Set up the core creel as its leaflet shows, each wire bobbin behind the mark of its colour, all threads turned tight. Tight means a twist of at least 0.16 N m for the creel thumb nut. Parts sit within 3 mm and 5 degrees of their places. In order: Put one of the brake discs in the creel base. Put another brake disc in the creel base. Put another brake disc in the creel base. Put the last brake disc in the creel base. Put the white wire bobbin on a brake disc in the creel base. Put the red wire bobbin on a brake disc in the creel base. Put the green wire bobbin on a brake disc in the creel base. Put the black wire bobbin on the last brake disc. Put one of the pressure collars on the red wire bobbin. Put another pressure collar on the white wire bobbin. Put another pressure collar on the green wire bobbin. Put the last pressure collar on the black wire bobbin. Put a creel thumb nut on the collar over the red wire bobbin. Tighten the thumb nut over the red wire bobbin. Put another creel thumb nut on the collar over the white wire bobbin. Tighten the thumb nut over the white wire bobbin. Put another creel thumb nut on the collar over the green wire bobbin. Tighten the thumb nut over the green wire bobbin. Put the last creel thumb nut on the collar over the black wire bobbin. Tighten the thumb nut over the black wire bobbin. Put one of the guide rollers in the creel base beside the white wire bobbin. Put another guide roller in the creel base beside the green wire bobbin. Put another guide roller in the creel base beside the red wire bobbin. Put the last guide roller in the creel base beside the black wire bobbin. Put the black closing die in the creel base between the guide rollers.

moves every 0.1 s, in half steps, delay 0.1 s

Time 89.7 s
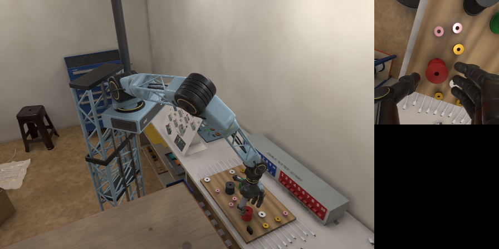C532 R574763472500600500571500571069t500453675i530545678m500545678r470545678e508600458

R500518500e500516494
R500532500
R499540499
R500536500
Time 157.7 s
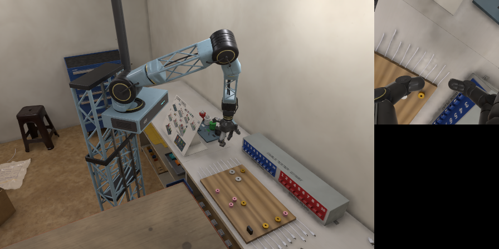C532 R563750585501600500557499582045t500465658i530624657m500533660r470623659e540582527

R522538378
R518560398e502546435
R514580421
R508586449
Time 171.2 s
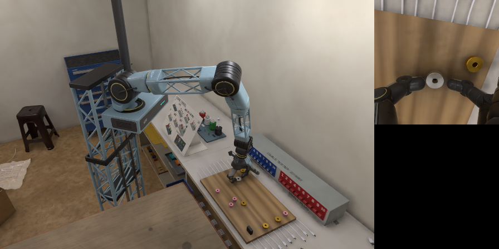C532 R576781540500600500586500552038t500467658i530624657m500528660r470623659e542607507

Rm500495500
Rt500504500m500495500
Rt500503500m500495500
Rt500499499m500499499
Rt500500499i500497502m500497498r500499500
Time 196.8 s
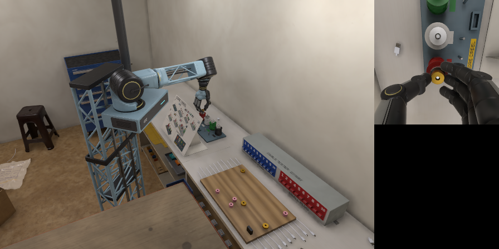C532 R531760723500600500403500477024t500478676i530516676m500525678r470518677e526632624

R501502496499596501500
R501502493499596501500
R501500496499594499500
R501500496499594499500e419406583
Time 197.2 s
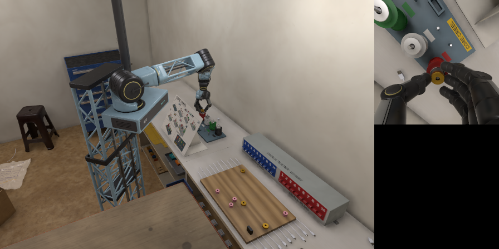C532 R532760723500600500411500545024t500478676i530516676m500525678r470518677e523626627

R500500494499594499500
R503496500499606499500
R504496498499610499500
R503498497500600500500
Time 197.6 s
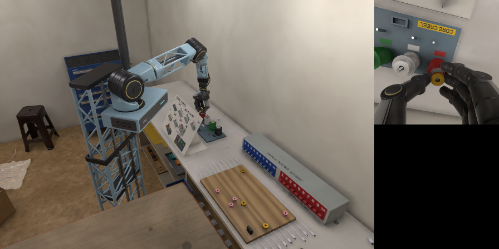C532 R531760722500600500459500591024t500478676i530516676m500525678r470518677e511614639

R501498496499596499500
R500498497499596499500
R501498499499598499500
R501498496499600499500
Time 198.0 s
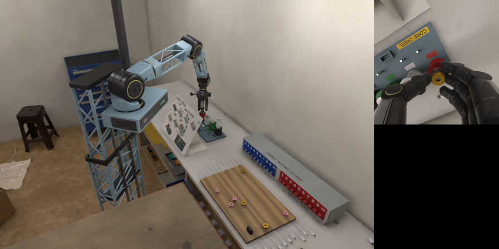C532 R531760722500600500528500596024t500478676i530516676m500526678r470518677e505610644

R501498496499600499500
R501498496499600499500
R501498496499600499500
R501500496499602499500
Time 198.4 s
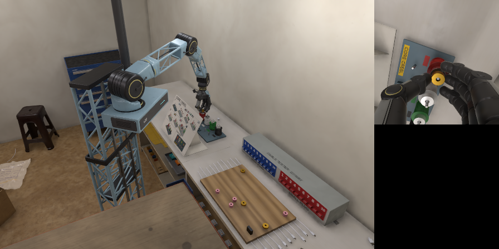C532 R530760722500600500585500553024t500478676i530516676m500526678r470518677e497608649

R500500497499602499500t500506498m500489497
R500498497499602499500
R500498500499604499500
R499500501499604499500m500492498
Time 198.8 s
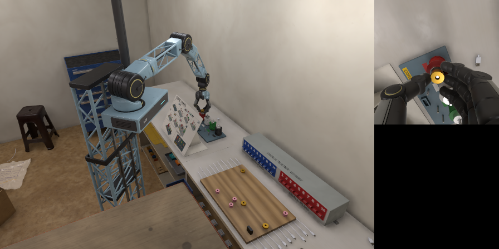C532 R530760722500600500598500481023t500477676i530516676m500523678r470518677e490607654

R500500503500602500500
R501500501500600500500
R504500501499600499500
R503500503499600499500
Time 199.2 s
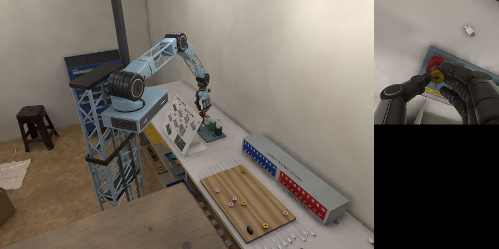C532 R529760723499600500559501420024t500476676i530516676m500523678r470518677e482608658

R504500501499600499500
R506500500499600499500
R506500500499592499500
R507500498499578499500
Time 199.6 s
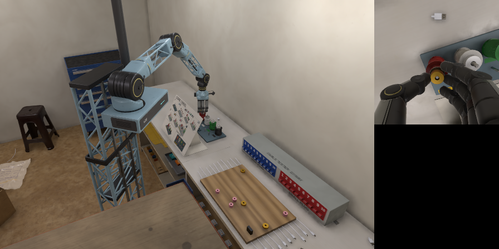C532 R529760724499600500492500400024t500477676i530516676m500524678r470518677e475610662

R505500497499538499500t500504499m500496499
R504502496499486499500t500499500m500499500
R504502493500442500500i500501500m500500499r500501500
R504502493500414500500t500499500m500500499
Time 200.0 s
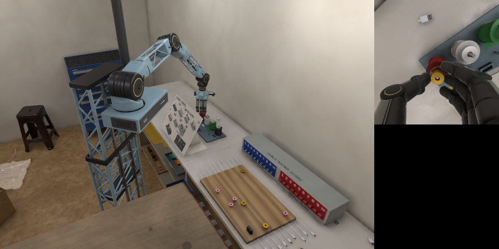C532 R530760723500600500493500400027t500475676i530516677m500525679r470518677e474610662

R500502494500402500500t500499500i500502500m500501500r500502500
R497502495500398500500i500502500r500502500
R495500493500396503500t500496499i500506500m500505500r500505500
R497498495500396503500t500494499i500509501m500506500r500508501
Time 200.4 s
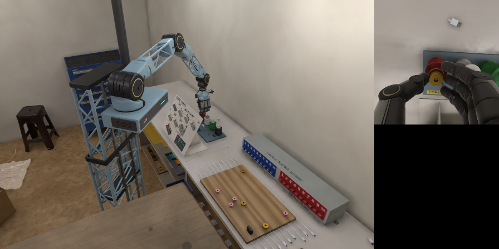C532 R530760723500600500561500420031t500472677i530519677m500526678r470521677e482608658

R501498496501398501500t500494499i500509501m500504500r500507501
R500500497501400501500t500497499m500501500r500505501
R501500499501398501500t500499500i500504501m500499500
R501498499501396501500t500501500r500502500
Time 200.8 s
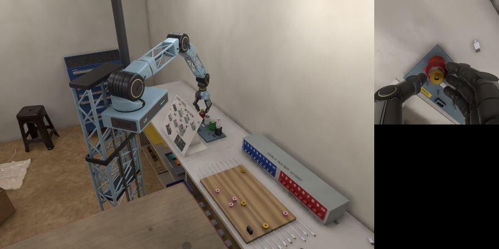C532 R530760722500600500599500483039t500468676i530528678m500530678r470528678e489608654

R501498499501398501500
R501498499501398501500
R503500500501400501500
R503500500501400501500
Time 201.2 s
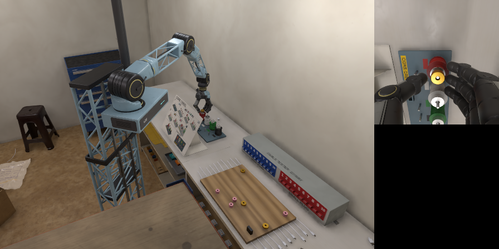C532 R531760722500600500584500554038t500468676i530529678m500529678r470529678e497608649

R500500500501400501500
R500498500500400500500
R501498501500400500500
R500500503501402501500
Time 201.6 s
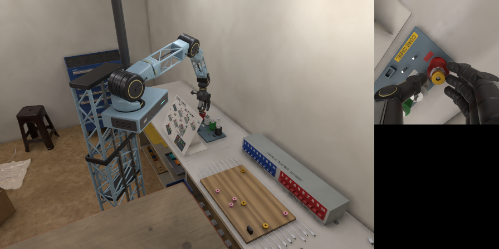C532 R531760722500600500526500597038t500468676i530529678m500529678r470529678e504610645

R501500501501402501500
R500500500501404501500
R499498501501404501500
R499498501501404501500
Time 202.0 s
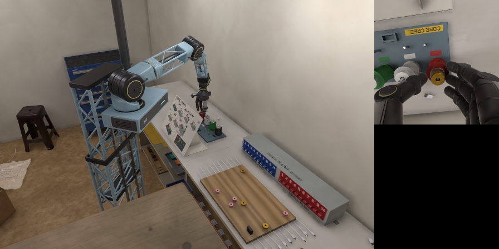C532 R531760723500600500456500590038t500468676i530529678m500529678r470529678e510613640

R499500501500404500500
R500500500500406500500
R499500501501408501500
R499498501503410500500e531522471
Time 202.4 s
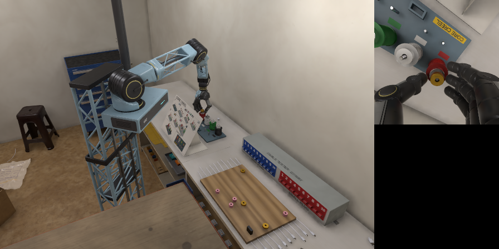C532 R531760723500600499409500541037t500468676i530529678m500529678r470529678e514617636

R497500500503412500500
R497500500501412501500t500503500i500496500m500496500r500497500e528528471
R499498501501410501500t500507500i500495500m500494500r500495500
R499500499500410500500t500504500i500495500m500494500
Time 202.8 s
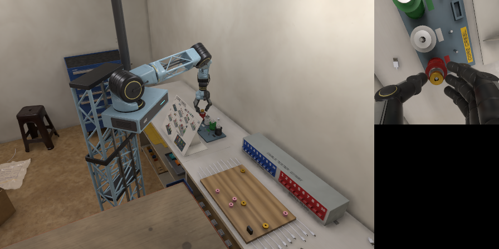C532 R531760723500600500403500477032t500471676i530526678m500526678r470527678e520622631

R499498499500412500500t500504500i500495500m500494500r500495500e513518485
R499500499501418501500t500504500i500495500m500499500r500495500
R499500499501444501500t500500501i500499500m500498499r500499500
R500500500501476499500t500503499i500500499m500497499
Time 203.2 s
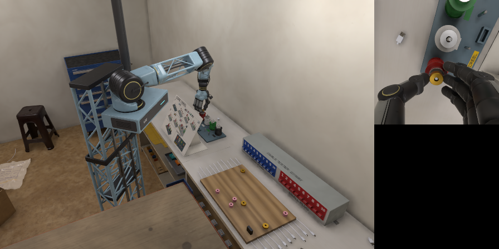C532 R531760723499600500429499429027t500474676i530521678m500524679r470522678e523626628

Rt500506498i500498499m500494498r500499499
Rt500510497i500497499m500493498r500497499
R499498499500504500500t500505498i500499500m500495499r500499500
R499498499500528500500t500503499
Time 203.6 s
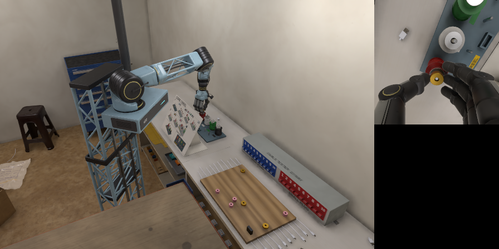C532 R531760723500600500430500428025t500475676i530519677m500524678r470521677e522625628

R499500499500560500500
R499500499499582501500t500504499e475470526
R499500499499590501500t500505499i500499500m500495499r500499500e455452545
R500498500499594499500t500507498m500495499
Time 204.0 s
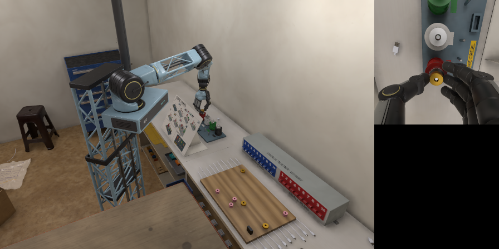C532 R531761723499600500404499473025t500474676i530520677m500523678r470521678e517619634

R501498499499594499500t500508497i500498499m500494498r500498499
R501500496499594499500t500509497r500498499
R500500497499594499500t500509497m500493498
R499498499499594499500i500498500m500492498r500498500
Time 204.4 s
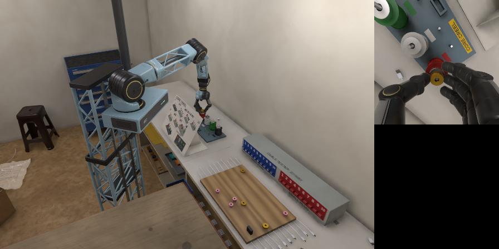C532 R531760723500600500409500541024t500476675i530518676m500524679r470519677e511615639

R499500499500596500500m500491498
R499500499500596500500
R499498499497596500500
R499500499497598500500
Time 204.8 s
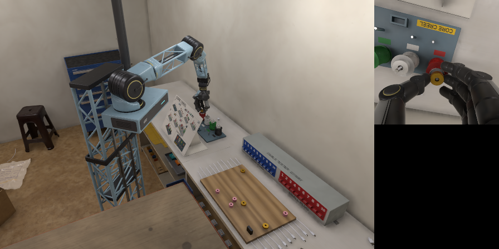C532 R531760723500600500457500590024t500476675i530516677m500524679r470518677e506612643

R499500499499598499500
R499500499499600499500
R499500499499600499500
R500500500499600499500
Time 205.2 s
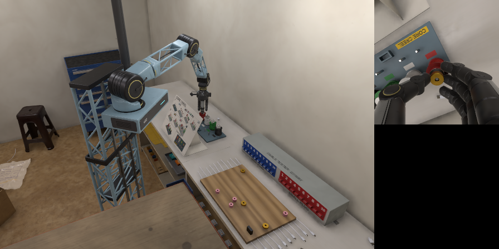C532 R531761723500600500528500596024t500476675i530516677m500523679r470518677e500610648

R501500499499600499500
R499500499499600499500
R500500500499602499500
R501500499500604500500
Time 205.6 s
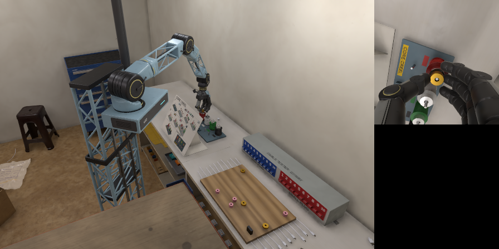C532 R531761723500600500585500553024t500476675i530516677m500523679r470518677e492608652

R501500499500604500500
R501500499499602499500
R501500499499602499500
R501500499499600499500
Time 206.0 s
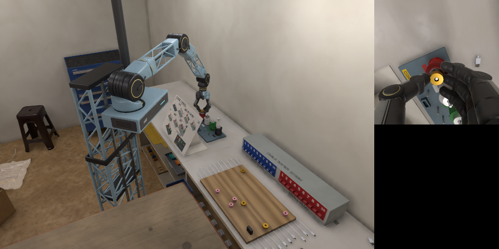C532 R530760723500600500598500480024t500475675i530516677m500523679r470518677e485608657

R501500499499600499500
R501500499499600499500
R501500499499600499500
R503500497500600500500
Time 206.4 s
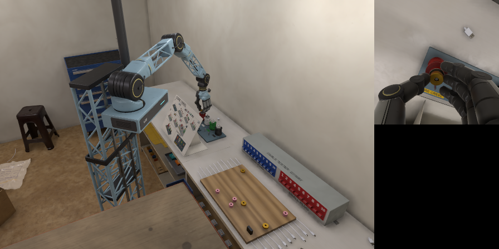C532 R530760723500600500560500420024t500475675i530516677m500523679r470518677e477610661

R503502497500600500500
R503502497499598499500
R503500497499590499500t500510497
R503500497499576499500
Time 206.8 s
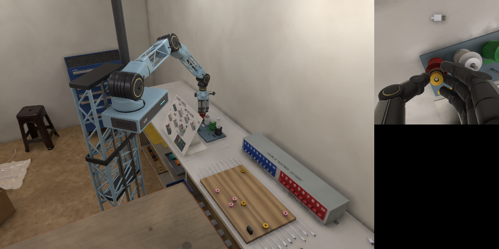C532 R530760723500600500493500400024t500475675i530516677m500523679r470518677e471612664

R503500497500542500500t500505499m500495499
R501500496500492500500t500501500m500499500
R502500494500448500500t500499500i500501500m500500499r500501500
R502502494500418500500t500499500e522492490
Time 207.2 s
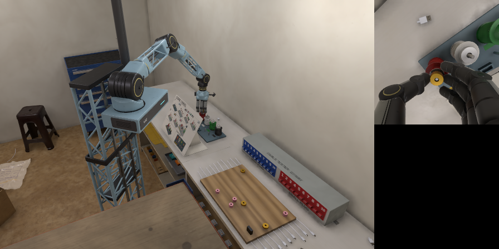C532 R530760723500600500491500400026t500474676i530516677m500524679r470518677e471612664

R501502496500406500500t500499500i500502500m500501500r500502500
R497500497500400500500i500502500m500502500r500502500
R498498496501398501500t500496499i500505500m500505500r500505500
R500500497500398503500t500494499i500509501m500506500r500508501
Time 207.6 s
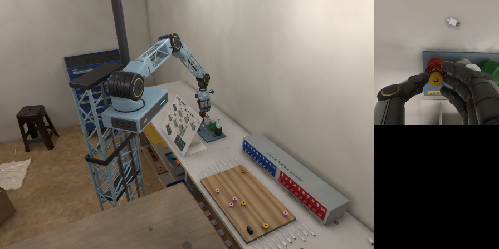C532 R531761723500600500558500418031t500471676i530519677m500526679r470520677e477610661

R500500497501398501500t500494499i500509501m500504500r500508501
R500500500501400501500t500497500
R500498500501400501500t500501500
R500498500500400500500i500502500
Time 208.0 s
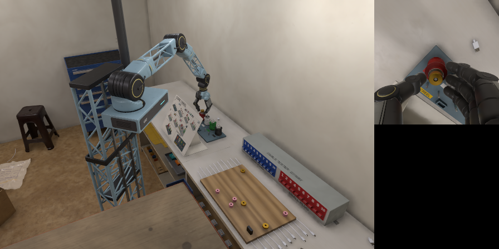C532 R531761723500600500598500479039t500467675i530527678m500529679r470528678e484609657

R500498500500398500500r500501500
R499498499501396501500
R501498499501396501500
R501500499501398501500
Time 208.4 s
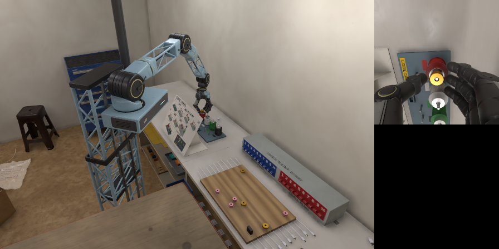C532 R531760722500600500586500551038t500468675i530529678m500529679r470529678e492608653

R499500501501400501500
R499500501501400501500
R501498499501400501500
R500498500500400500500
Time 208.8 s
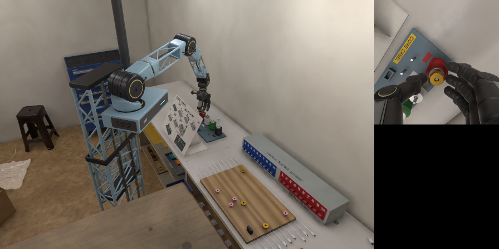C532 R531761723500600500529500596038t500468675i530529678m500529679r470529678e499609648

R500498500500400500500
R499500501501400501500
R500500500501402501500
R500500500501404501500
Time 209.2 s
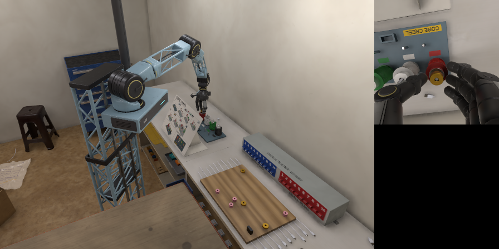C532 R531761723500600500458500591038t500468675i530529678m500529679r470529678e506612643

R499500501500404500500
R499500501500404500500
R500500500501404501500
R500500500501406501500
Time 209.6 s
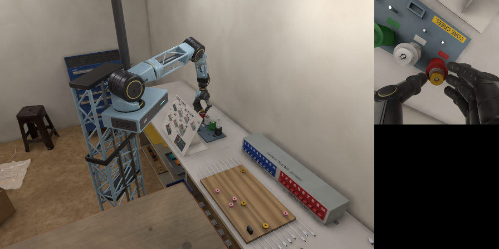C532 R531761723500600500409500542038t500468675i530529678m500530679r470529678e511615639

R500498500501408501500t500499500i500501500m500498499
R497498500501408501500t500503500i500497500m500495499r500497500
R497500500503408500500t500506500i500494500m500494499r500495500
R499500499501408499500t500510500i500491500m500495500e524522479
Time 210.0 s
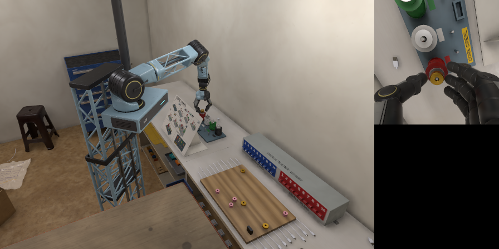C532 R531761723500600500403500475032t500471675i530526678m500526678r470526678e516618635

R500498500500410500500t500504500i500496500m500496500r500495500
R500498500501420501500t500499500i500496500m500501500r500495500
R499500499501450501500t500501500i500501500m500499500r500501500
Rt500504499i500499500m500497499r500500499
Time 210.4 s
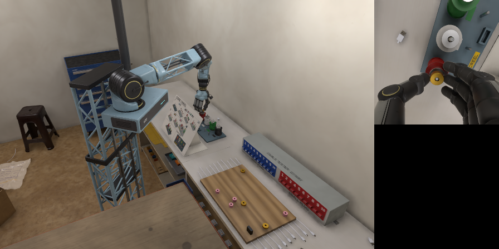C532 R531761723500600500430500429028t500474676i530521678m500525678r470522678e520622631

Rt500508498i500498499m500495499r500499499
Rt500508497i500497499r500497499
Rt500504499i500499500m500497499r500499500
Rt500503499
R499500499500518500500t500504499m500496499
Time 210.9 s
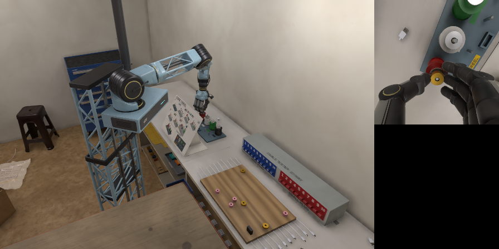C532 R531761723499600500431500428025t500476675i530520677m500524678r470521677e520622631

R500500500499550499500t500503499m500497499r500501500
R499500499499578499500e475476526
R499500499500590500500t500504499m500496499r500500501e468468530
R501500499500592500500t500506499i500499500m500495499r500499500
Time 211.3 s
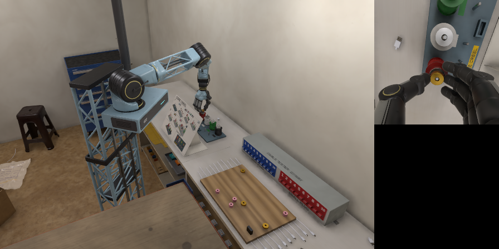C532 R531761723500600500408500461025t500475675i530520677m500524678r470522677e515618635

R503498497499592499500t500507498r500498500
R500500497499594499500t500508497i500498499r500498499
R500500497499594499500m500494498r500498499
R499500499499594501500t500508497i500498499m500492498r500498499
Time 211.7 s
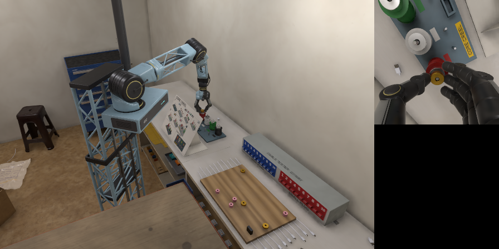C532 R531761723500600500404500528025t500477675i530519677m500525678r470520677e510614640

R498500496499596501500t500508498i500498500
R497500497499596499500
R499500499499596499500
R499500499499596499500r500499500
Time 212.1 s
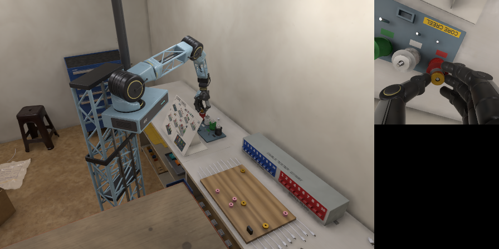C532 R531761723500600500444500583024t500477675i530517677m500525678r470519676e505611644

R499500499499600499500
R499500499499600499500
R499500499500600500500
R499500499500600500500
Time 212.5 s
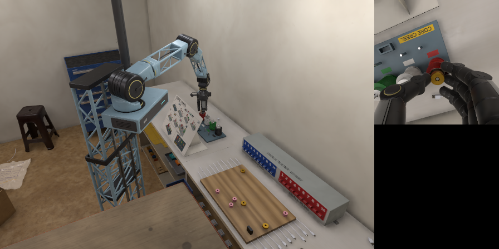C532 R531761723500600500513500599024t500477675i530517677m500525678r470518676e498609648

R499500499499600499500
R500500500499600499500
R500500500499602499500
R500500500499604499500
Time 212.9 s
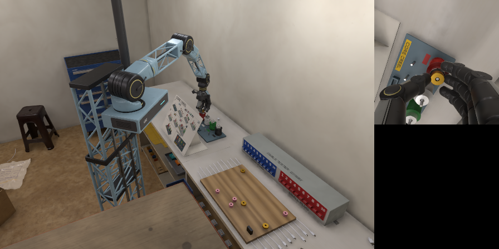C532 R531761722500600500576500565024t500477675i530516677m500525678r470518676e491608653

R500500500499604499500
R500502500500602500500
R500502500500602500500
R503500500499602499500
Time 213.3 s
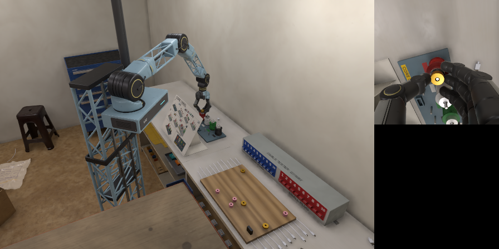C532 R530761723499600500600501495024t500477676i530516677m500525678r470518676e483609657

R503500500499600499500
R503502500499600499500t500509497i500499500m500492498
R504502498499598499500
R504500498499598499500
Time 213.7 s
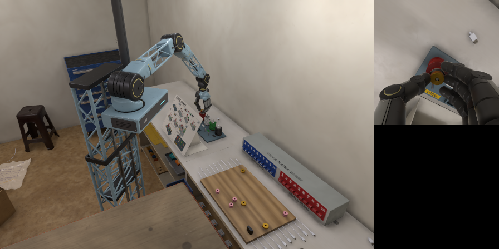C532 R530761723499600500571500429024t500477676i530516677m500524678r470518676e476611661

R504502498499596499500
R504502498499596499500
R503502497499594499500
R504500496499582499500
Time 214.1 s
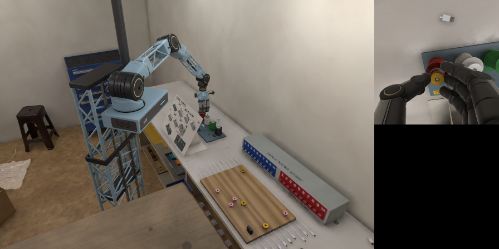C532 R530761724500600500508500400024t500477676i530516677m500525678r470518676e469613664

R504500496499560499500t500506498m500494498
R504502496500514500500t500502499m500498499
R502500494500468500500t500499500m500501500
R502500494500432500500i500501500r500501500
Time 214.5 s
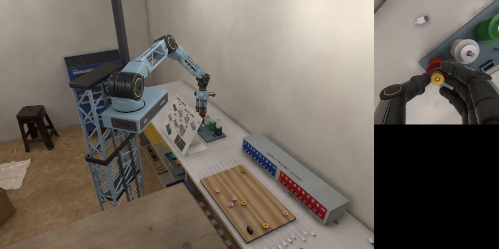C532 R530761724500600500479500402026t500476676i530516677m500525678r470518676e468614665

R500502494500412500500t500499500i500502500m500501500r500502500
R500500494500404500500m500501500
R498500496501400501500t500498499i500504500m500503500r500504500
R500498497501400501500t500495500i500509501m500505500r500507501e530490487
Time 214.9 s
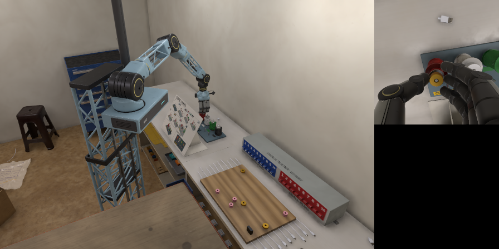C532 R531761723500600500540500409030t500473676i530517677m500526678r470520676e475611662

R500500497500400500500t500494500i500510501m500504500r500507501
R499500499500402500500t500495500i500508501m500501500r500506501
R500500497501400501500t500498500r500504501
R503498497500398503500t500501500
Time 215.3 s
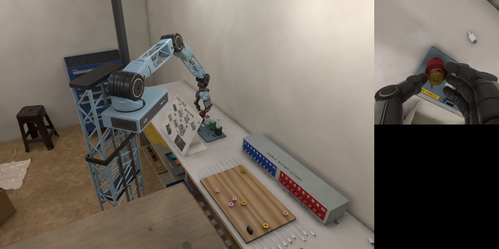C532 R530761723500600500591500459039t500468676i530527678m500530678r470527677e481609659

R501498499501398501500
R499498501501398501500t500501500i500501500
R500498500501398501500
R501498499501398501500
